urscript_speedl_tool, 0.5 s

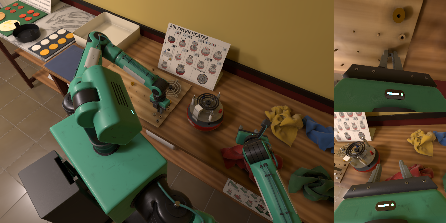R 357 786 466, 23 59 77, 96 0 -29, 52. L -31 1012 730, 0 100 0, 80 0 -60, 14. Base. Camera 1887, 1 81 58, 100 -1 0

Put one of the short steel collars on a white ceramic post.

speedl(in_tool([0.000, -0.001, -0.001, 0.00, 0.00, 0.00]), a=5) # right
rq_move(135) # right
speedl(in_tool([0.011, 0.013, -0.116, 0.00, 0.00, 0.03]), a=5) # left
rq_move(254) # left
set_base([0.000, 0.000, 0.000])
